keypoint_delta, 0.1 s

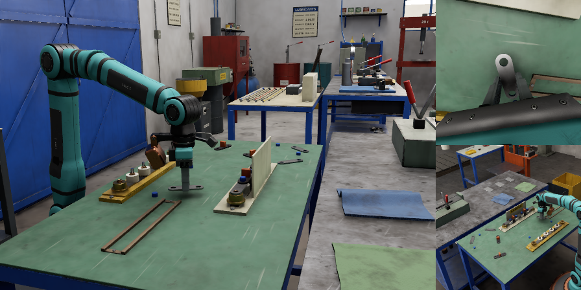R -103 396 1129, 0 100 0, 5 0 -100, 31. Base. Camera 429, 0 24 97, 100 2 0

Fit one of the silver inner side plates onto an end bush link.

R470482507493501491508501510 B500500500
